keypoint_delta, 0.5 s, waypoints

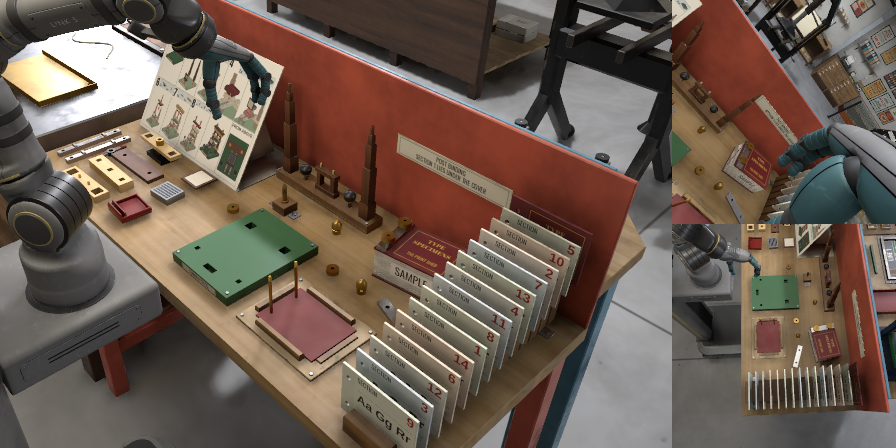R -133 460 903, 12 99 -8, 76 -4 64, 58, tips 13 4 105, 18 74 106, 3 75 105. Base. Camera 1765, 2 60 80, 100 -3 0

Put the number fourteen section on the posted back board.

R514588530593473472532471417t500520500i500478500m500477500 B500500500
